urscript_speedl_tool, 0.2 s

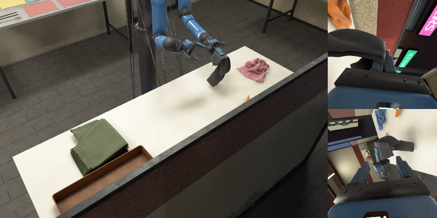R 209 899 1417, 82 47 33, -43 88 -17, 75. L 355 956 1476, 37 1 -93, -5 -100 -3, 8. Base. Camera 1246, 0 69 72, 100 0 0

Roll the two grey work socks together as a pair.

speedl(in_tool([0.000, 0.000, 0.000, 0.00, 0.00, 0.00]), a=5) # right
rq_move(51) # right
speedl(in_tool([-0.003, 0.008, -0.003, -0.02, -0.01, -1.33]), a=5) # left
rq_move(255) # left
set_base([0.000, 0.000, 0.00])
